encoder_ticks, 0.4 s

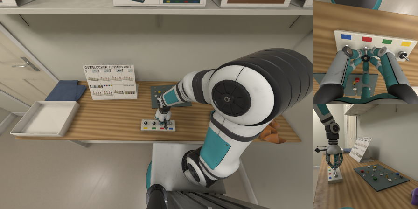R joints -29 8 141 0 31 -16, 349 163 80, 0 0 -100, 71 71 0, 23, tips 0 -19 146, 18 -6 145, 11 15 146, -11 16 145, -19 -6 146. Torso joints 668. Camera 13 191 782, 57 3 -82, 5 -100 0
1717,2139,3651,2050,2400,1868,23,0,-19,146,18,-6,145,11,15,146,-11,16,145,-19,-6,146,668

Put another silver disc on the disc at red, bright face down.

1717,2149,3652,2050,2389,1868,8,0,-17,145,16,-6,144,9,12,144,-10,13,144,-16,-6,144,668
